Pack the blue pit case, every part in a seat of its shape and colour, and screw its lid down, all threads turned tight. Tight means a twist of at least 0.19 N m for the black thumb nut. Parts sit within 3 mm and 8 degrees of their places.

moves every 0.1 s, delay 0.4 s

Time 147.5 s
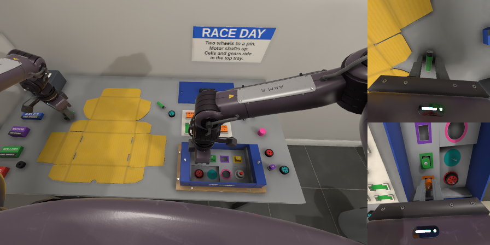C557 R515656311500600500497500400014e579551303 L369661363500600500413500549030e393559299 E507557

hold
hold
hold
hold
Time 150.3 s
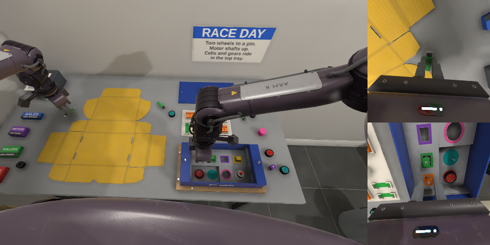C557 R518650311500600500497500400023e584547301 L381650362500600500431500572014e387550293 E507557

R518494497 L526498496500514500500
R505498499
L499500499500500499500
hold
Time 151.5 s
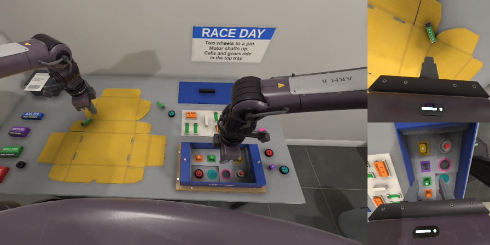C557 R534643309500600500497500400046e598541293 L405647359500600500471500596000e387546294 E507557

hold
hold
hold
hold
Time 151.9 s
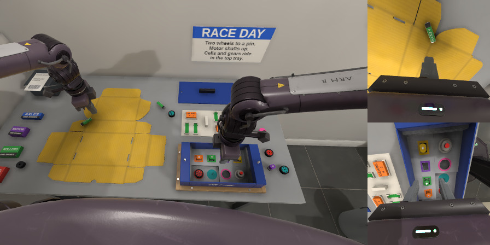C557 R534643309500600500497500400046e598541293 L405647359500600500471500596000e388546293 E507557

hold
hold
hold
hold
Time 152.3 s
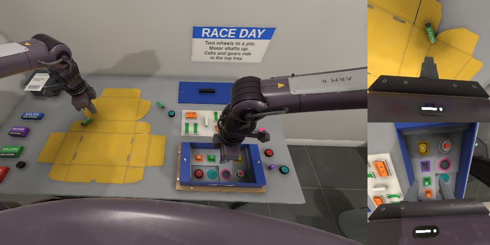C557 R533643309500600500497500400046e598541293 L405647359500600500471500596000e387546293 E507557

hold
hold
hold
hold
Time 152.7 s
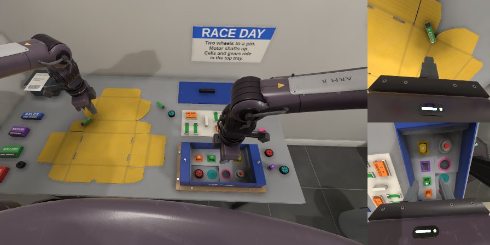C557 R533643309500600500497500400046e598541293 L405647359500600500471500596000e387546293 E507557

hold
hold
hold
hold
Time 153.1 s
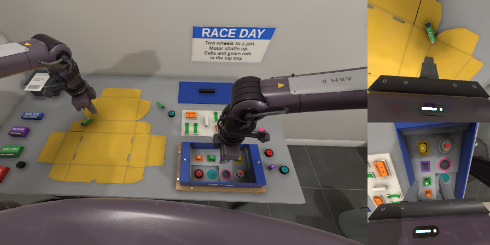C557 R533643309500600500497500400046e598541293 L405647359500600500471500596000e387546293 E507557

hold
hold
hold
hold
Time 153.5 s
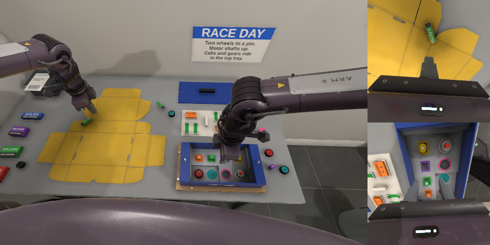C557 R533643309500600500497500400046e598541293 L405647359500600500471500596000e387546293 E507557

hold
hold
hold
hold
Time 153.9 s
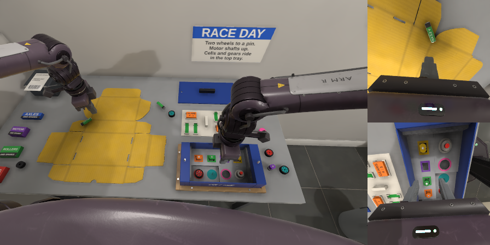C557 R533643309500600500497500400046e598541293 L405647359500600500471500596000e387546293 E507557

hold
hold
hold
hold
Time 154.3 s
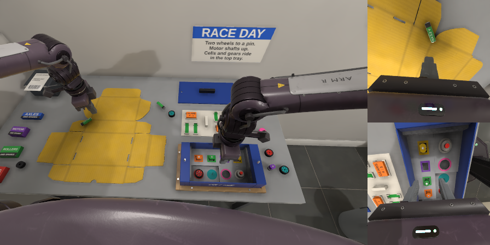C557 R533643309500600500497500400046e598541293 L405647359500600500471500596000e387546293 E507557

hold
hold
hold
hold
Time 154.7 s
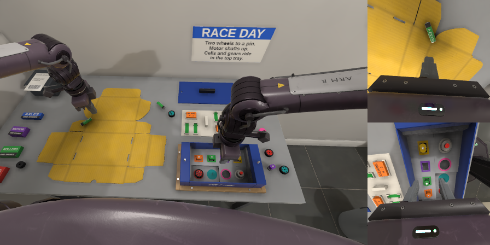C557 R533643309500600500497500400046e598541293 L405647359500600500471500596000e387546293 E507557

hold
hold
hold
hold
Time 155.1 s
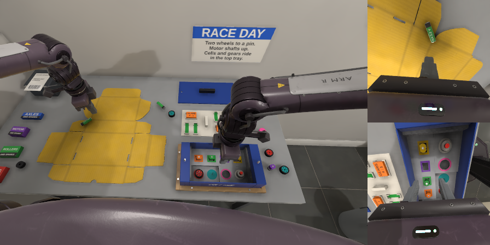C557 R533643309500600500497500400046e598541293 L405647359500600500471500596000e387546293 E507557

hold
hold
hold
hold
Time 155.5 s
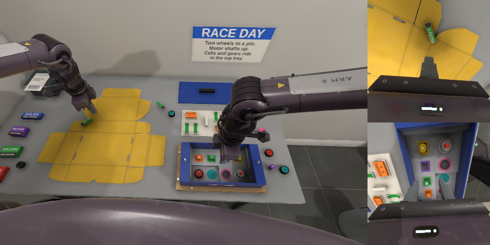C557 R533643309500600500497500400046e598541293 L405647359500600500471500596000e387546293 E507557

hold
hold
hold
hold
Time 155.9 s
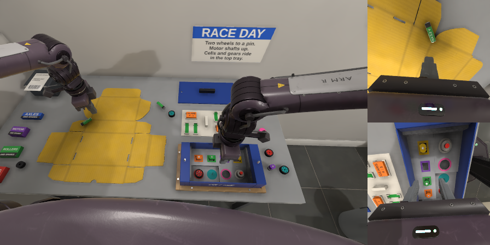C557 R533643309500600500497500400046e598541293 L405647359500600500471500596000e387546293 E507557

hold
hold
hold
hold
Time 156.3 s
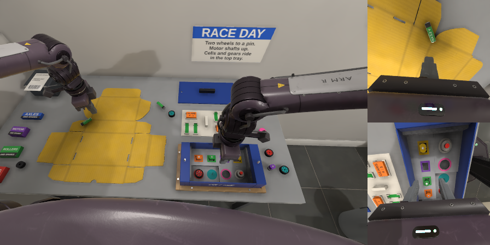C557 R533643309500600500497500400046e598541293 L405647359500600500471500596000e387546293 E507557

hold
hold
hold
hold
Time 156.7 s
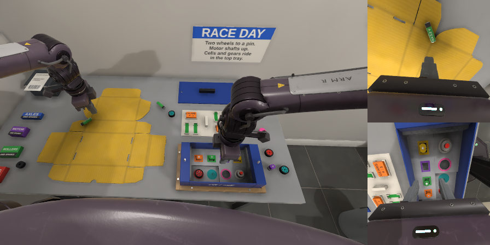C557 R533643309500600500497500400046e598541293 L405647359500600500471500596000e387546293 E507557

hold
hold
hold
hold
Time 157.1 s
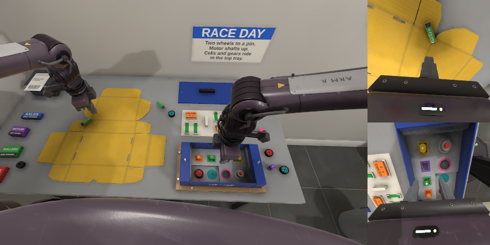C557 R533643309500600500497500400046e598541293 L405647359500600500471500596000e387546293 E507557

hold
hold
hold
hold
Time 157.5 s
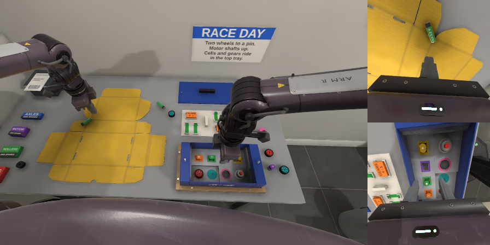C557 R533643309500600500497500400046e598541293 L405647359500600500471500596000e387546293 E507557

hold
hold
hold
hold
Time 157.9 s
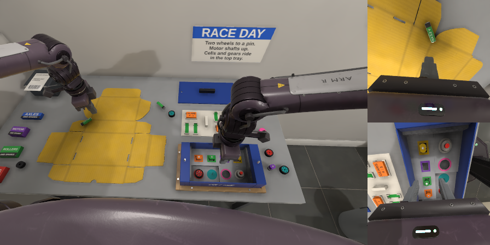C557 R533643309500600500497500400046e598541293 L405647359500600500471500596000e387546293 E507557

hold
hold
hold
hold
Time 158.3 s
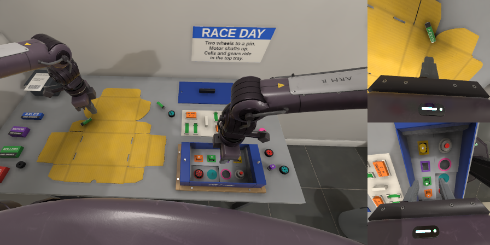C557 R533643309500600500497500400046e598541293 L405647359500600500471500596000e387546293 E507557

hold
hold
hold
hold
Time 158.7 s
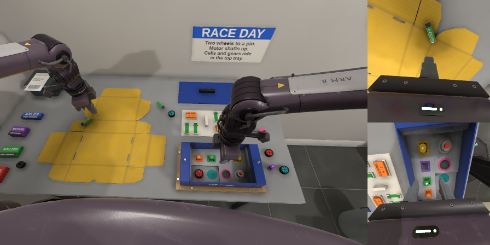C557 R533643309500600500497500400046e598541293 L405647359500600500471500596000e387546293 E507557

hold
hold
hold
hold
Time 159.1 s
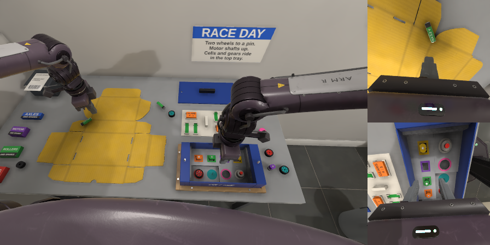C557 R533643309500600500497500400046e598541293 L405647359500600500471500596000e387546293 E507557

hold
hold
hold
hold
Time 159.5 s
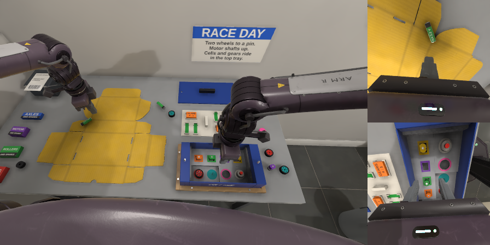C557 R533643309500600500497500400046e598541293 L405647359500600500471500596000e387546293 E507557

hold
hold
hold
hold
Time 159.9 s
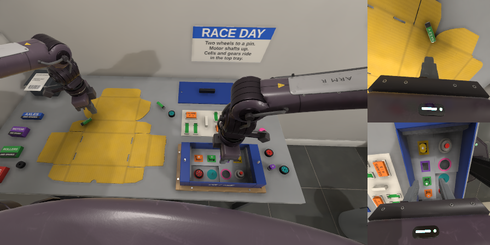C557 R533643309500600500497500400046e598541293 L405647359500600500471500596000e387546293 E507557

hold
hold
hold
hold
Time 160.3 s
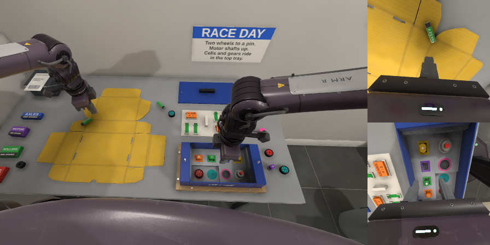C557 R533643309500600500497500400046e598541293 L405647359500600500471500596000e387546293 E507557

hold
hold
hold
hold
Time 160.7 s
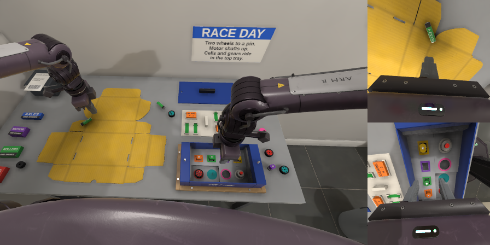C557 R533643309500600500497500400046e598541293 L405647359500600500471500596000e387546293 E507557

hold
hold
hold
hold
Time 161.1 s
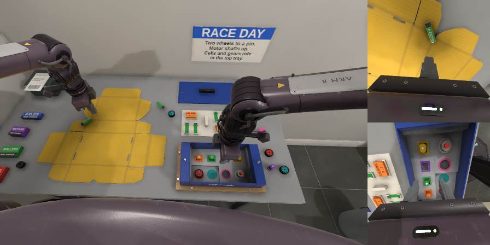C557 R533643309500600500497500400046e598541293 L405647359500600500471500596000e387546293 E507557

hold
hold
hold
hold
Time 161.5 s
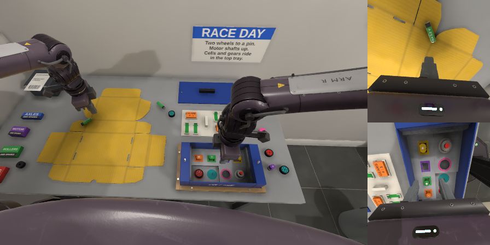C557 R533643309500600500497500400046e598541293 L405647359500600500471500596000e387546293 E507557

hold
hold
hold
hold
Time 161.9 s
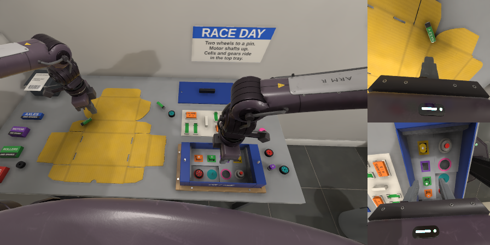C557 R533643309500600500497500400046e598541293 L405647359500600500471500596000e387546293 E507557

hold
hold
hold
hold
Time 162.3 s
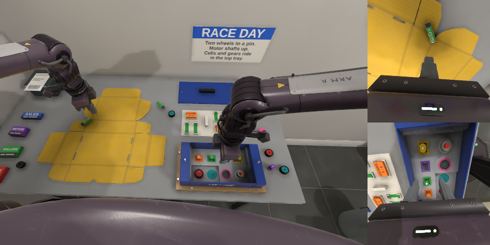C557 R533643309500600500497500400046e598541293 L405647359500600500471500596000e387546293 E507557

hold
hold
hold
hold
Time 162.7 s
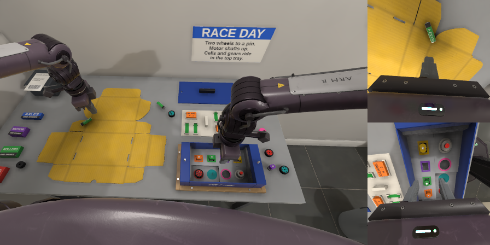C557 R533643309500600500497500400046e598541293 L405647359500600500471500596000e387546293 E507557

hold
hold
hold
hold
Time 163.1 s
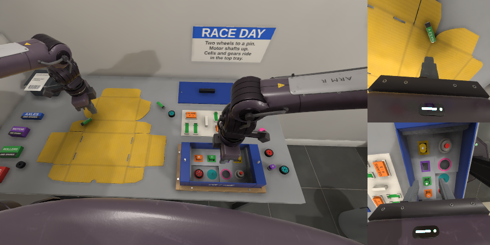C557 R533643309500600500497500400046e598541293 L405647359500600500471500596000e387546293 E507557

hold
hold
hold
hold
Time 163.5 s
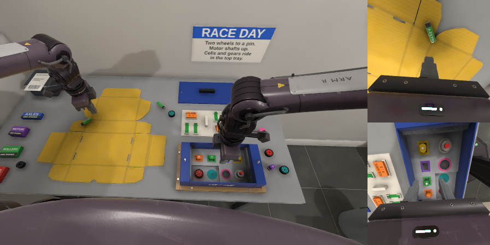C557 R533643309500600500497500400046e598541293 L405647359500600500471500596000e387546293 E507557

hold
hold
hold
hold
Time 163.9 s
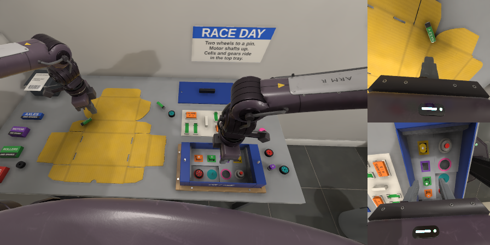C557 R533643309500600500497500400046e598541293 L405647359500600500471500596000e387546293 E507557

hold
hold
hold
hold
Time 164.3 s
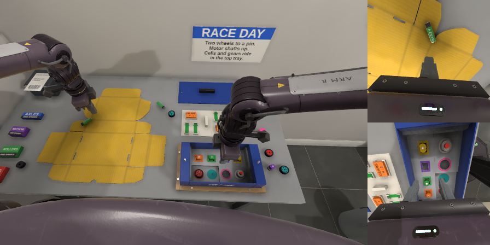C557 R533643309500600500497500400046e598541293 L405647359500600500471500596000e387546293 E507557

hold
hold
hold
hold
